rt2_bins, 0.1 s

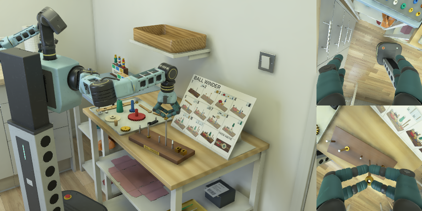R 225 -567 963, 5 3 -100, 37 -93 -1, 0, tips 19 -7 109, 19 6 108, -19 11 108, -19 -11 108. L 301 370 1047, 0 0 -100, 0 -100 0, 112, tips 19 66 131, 19 -66 131, -19 -66 131, -19 66 131. Base. Camera -925 -1338 1620, 75 53 -40, 58 -81 0

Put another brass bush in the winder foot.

0 127 127 119 123 139 128 255 128 128 128 128 128 128 128 128 128 128 128 128 128 128 128 128 128 128 0 128 128 128 128 128 128 128 128 128 128 128 128 128 128 128
